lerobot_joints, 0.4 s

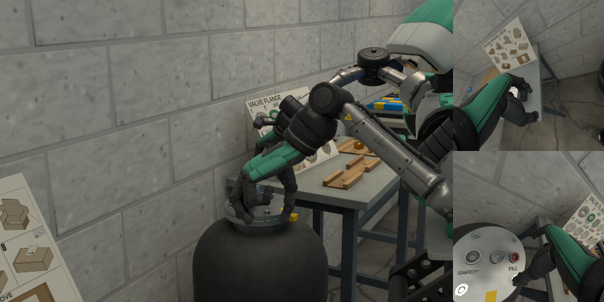R joints 123 51 -122 117 -116 84 -72, 503 -230 109, 0 -1 -100, 76 -65 0, 96, tips 16 -12 123, 23 103 125, 6 105 125, -10 40 66, -21 39 60. L joints 136 114 -97 137 81 -90 31, 339 399 231, 0 -1 -100, -99 -17 1, 44, tips 15 -17 125, 24 -76 125, 6 -77 125, -10 -40 66, -22 -39 60. Torso joints 252. Base. Camera 121 1210 567, 32 -91 -26, -95 -33 -3
{"right_j1.pos": 123.3, "right_j2.pos": 50.9, "right_j3.pos": -121.5, "right_j4.pos": 117.3, "right_j5.pos": -116.2, "right_j6.pos": 83.7, "right_j7.pos": -71.6, "right_grip.pos": 100, "right_thumb_x.pos": 15.7, "right_thumb_y.pos": -11.9, "right_thumb_z.pos": 122.9, "right_index_x.pos": 23.3, "right_index_y.pos": 102.7, "right_index_z.pos": 125.3, "right_middle_x.pos": 6.2, "right_middle_y.pos": 104.7, "right_middle_z.pos": 125.4, "right_ring_x.pos": -9.9, "right_ring_y.pos": 40.0, "right_ring_z.pos": 66.2, "right_little_x.pos": -21.4, "right_little_y.pos": 38.7, "right_little_z.pos": 59.8, "left_j1.pos": 136.1, "left_j2.pos": 114.0, "left_j3.pos": -97.0, "left_j4.pos": 137.1, "left_j5.pos": 81.0, "left_j6.pos": -90.3, "left_j7.pos": 31.4, "left_grip.pos": 46, "left_thumb_x.pos": 15.1, "left_thumb_y.pos": -17.2, "left_thumb_z.pos": 124.5, "left_index_x.pos": 23.8, "left_index_y.pos": -76.1, "left_index_z.pos": 125.4, "left_middle_x.pos": 6.4, "left_middle_y.pos": -76.7, "left_middle_z.pos": 125.4, "left_ring_x.pos": -9.6, "left_ring_y.pos": -40.4, "left_ring_z.pos": 66.4, "left_little_x.pos": -21.7, "left_little_y.pos": -39.5, "left_little_z.pos": 59.6, "t1.pos": 252.4, "forward.pos": 0.0, "left.pos": 0.0, "turn_left.pos": 0.0}

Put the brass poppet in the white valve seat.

{"right_j1.pos": 124.0, "right_j2.pos": 53.0, "right_j3.pos": -121.6, "right_j4.pos": 120.3, "right_j5.pos": -116.5, "right_j6.pos": 83.7, "right_j7.pos": -72.1, "right_grip.pos": 84, "right_thumb_x.pos": 15.2, "right_thumb_y.pos": 2.3, "right_thumb_z.pos": 124.8, "right_index_x.pos": 23.4, "right_index_y.pos": 94.5, "right_index_z.pos": 126.0, "right_middle_x.pos": 6.1, "right_middle_y.pos": 96.1, "right_middle_z.pos": 125.3, "right_ring_x.pos": -9.9, "right_ring_y.pos": 40.0, "right_ring_z.pos": 65.6, "right_little_x.pos": -21.2, "right_little_y.pos": 38.6, "right_little_z.pos": 59.8, "left_j1.pos": 136.2, "left_j2.pos": 114.0, "left_j3.pos": -97.0, "left_j4.pos": 137.1, "left_j5.pos": 81.1, "left_j6.pos": -90.3, "left_j7.pos": 31.4, "left_grip.pos": 46, "left_thumb_x.pos": 15.1, "left_thumb_y.pos": -17.3, "left_thumb_z.pos": 124.5, "left_index_x.pos": 23.8, "left_index_y.pos": -76.1, "left_index_z.pos": 125.4, "left_middle_x.pos": 6.4, "left_middle_y.pos": -76.7, "left_middle_z.pos": 125.4, "left_ring_x.pos": -9.6, "left_ring_y.pos": -40.4, "left_ring_z.pos": 66.5, "left_little_x.pos": -21.3, "left_little_y.pos": -39.5, "left_little_z.pos": 58.9, "t1.pos": 252.4, "forward.pos": 0.0, "left.pos": 0.0, "turn_left.pos": 0.0}
